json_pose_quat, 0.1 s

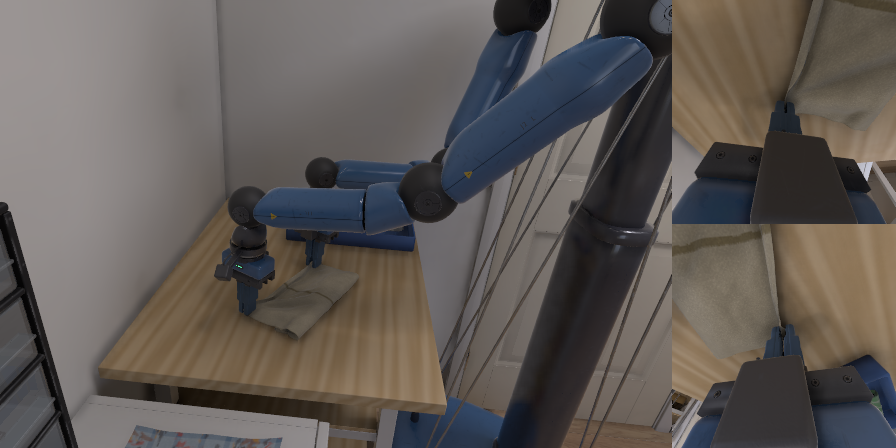R 494 -101 24, 4 1 -100, 86 -51 3, 7. L 622 92 25, 4 -1 -100, -87 50 -4, 2. Base. Camera 480 828 583, -3 -90 -44, -100 0 6
{"right": {"position": [0.494, -0.101, 0.024], "rotation": [0.008, 0.868, 0.496, 0.019], "gripper": 0.007}, "left": {"position": [0.622, 0.092, 0.025], "rotation": [0.013, -0.500, 0.866, -0.016], "gripper": 0.002}, "base": [0.000, 0.000, 0.000]}

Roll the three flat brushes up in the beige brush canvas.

{"right": {"gripper": 0.005}, "left": {"position": [0.622, 0.092, 0.024], "rotation": [0.014, -0.500, 0.866, -0.017], "gripper": 0.003}}
